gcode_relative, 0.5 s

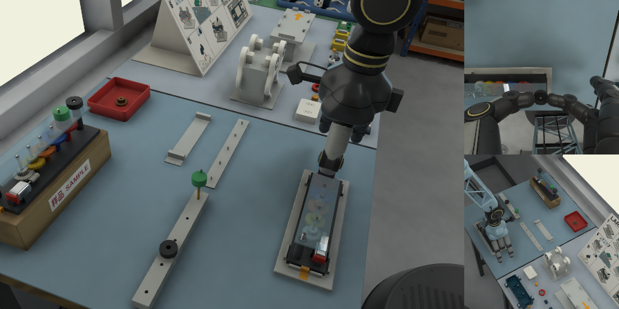R 530 56 66, 0 1 -100, -12 -99 -1, 19, tips 0 -23 158, 30 94 176, 0 19 160, -30 94 177. Camera 595 589 502, 15 -74 -66, -96 -26 8

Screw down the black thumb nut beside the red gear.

G91 G1 X-1.3 Y1.1 Z0.0 A0.3 B0.1 C-54.0 S3.7
